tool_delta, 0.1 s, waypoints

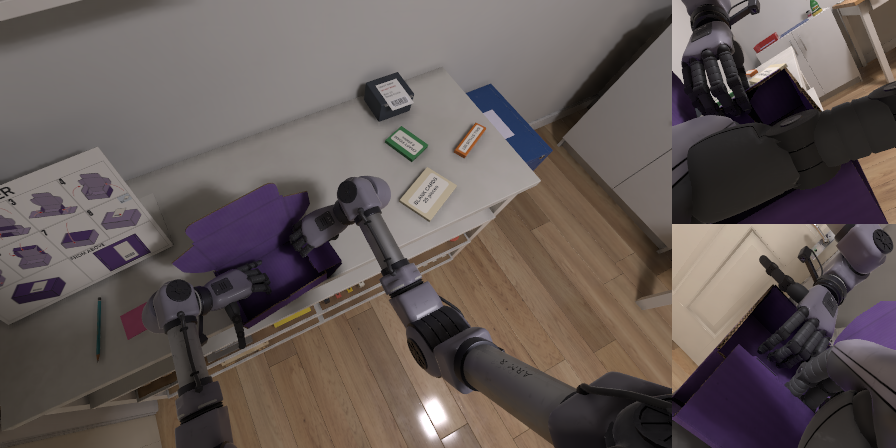R -56 788 302, -24 97 6, -85 -18 -49, 49, tips 14 12 124, 23 78 125, 5 73 125, -14 87 122, -34 77 108. L -208 835 179, 24 97 6, -78 23 -59, 72, tips 120 4 40, 24 -83 125, 5 -83 122, -14 -82 120, -42 -112 96. Base. Camera 1662, 0 91 42, 100 0 0

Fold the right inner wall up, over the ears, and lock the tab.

R501493501502503500499t500502500i500499500m500502500r500501500l500502500 L503506515495503498499t500500500i500500500m500500501r500501502l500498499 B499500500
